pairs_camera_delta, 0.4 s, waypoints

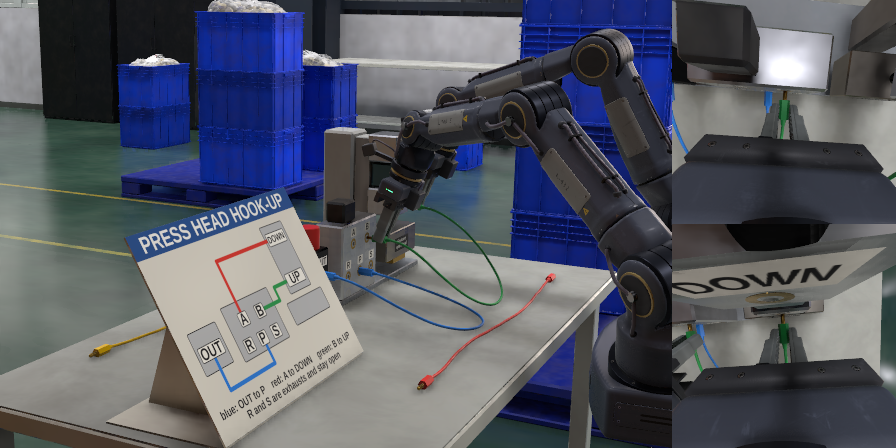R 168 -45 2134, -33 87 36, 46 -18 87, 14. L 89 20 1995, -34 87 36, 46 -18 87, 14. Camera 569, 1 -98 -21

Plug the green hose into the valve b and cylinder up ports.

R: position x=-5 y=-1 z=+2 rotation rx=+0.0 ry=-0.2 rz=+0.3 grip=-14 | L: position x=-5 y=-1 z=+2 rotation rx=+0.2 ry=-0.5 rz=+0.1 grip=-14
